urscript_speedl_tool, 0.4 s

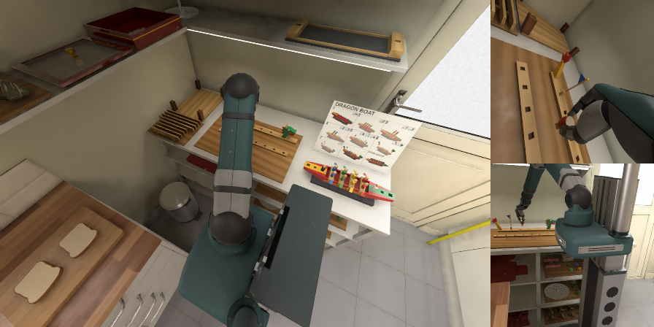R 17 723 797, 18 98 3, -14 -1 99, 10, tips 15 29 124, 15 64 125, 6 44 67. Base. Head -65 55. Camera 1670, 0 82 57, 100 0 0

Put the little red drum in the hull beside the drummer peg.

speedl(in_tool([0.065, -0.174, -0.089, -0.02, 0.00, -0.04]), a=5)
rq_move(255)
set_thumb([0.002, 0.007, -0.001])
set_index([0.001, -0.005, -0.001])
set_middle([0.001, 0.003, -0.006])
set_base([0.000, 0.000, 0.000])
set_head([0.00, 0.00])
